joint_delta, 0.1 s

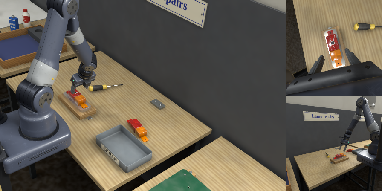R joints -16 34 117 50 32 62, 368 183 133, 1 42 -91, 100 0 1, 70. Torso joints 589. Base. Camera -383 -1091 1136, 56 60 -57, 76 -64 8

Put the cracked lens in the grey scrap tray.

R495512500519495483500 B500500500
